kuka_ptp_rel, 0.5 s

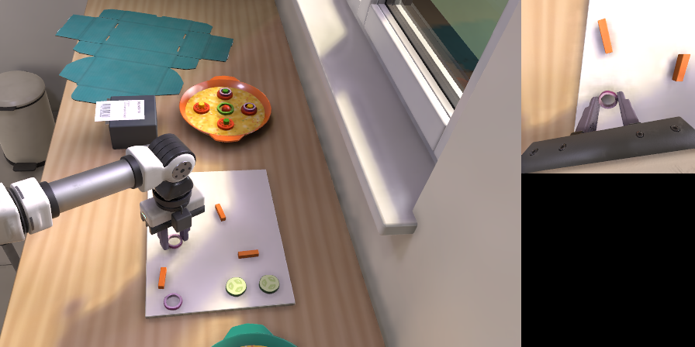R joints 69 95 -96 109 -87 84 -85, 696 -121 36, -1 -1 -100, 81 58 -1, 33. Torso joints 591. Base. Camera 802 -685 815, 6 70 -71, 100 1 10

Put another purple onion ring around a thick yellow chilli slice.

PTP_REL {A1 -9.00, A2 3.24, A3 3.75, A4 2.41, A5 4.14, A6 2.00, A7 12.53}
GRIP(32.4)
